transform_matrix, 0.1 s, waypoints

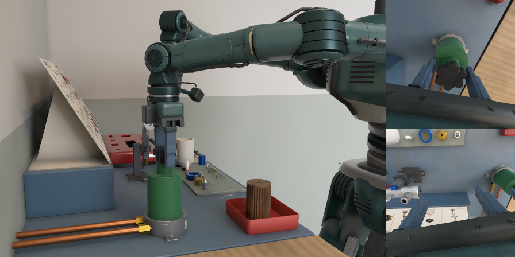R 537 -210 1149, 10 2 -99, -24 97 0, 89. L 591 34 1040, 0 0 -100, -13 99 0, 56. Base. Camera 733 782 1216, -26 -95 -15, -96 26 0
right matrix: -0.967 -0.235 0.100 0.537 -0.234 0.972 0.025 -0.210 -0.103 0.000 -0.995 1.149; gripper: 0.089
left matrix: -0.992 -0.126 0.001 0.591 -0.126 0.992 0.003 0.034 -0.001 0.003 -1.000 1.040; gripper: 0.056
base: 0.000 0.000 0.000

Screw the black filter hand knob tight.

right matrix: -0.967 -0.231 0.103 0.537 -0.229 0.973 0.029 -0.210 -0.107 0.005 -0.994 1.149
left matrix: -0.624 -0.781 -0.002 0.591 -0.781 0.624 0.003 0.034 -0.001 0.003 -1.000 1.040
base: 0.000 0.000 -0.001
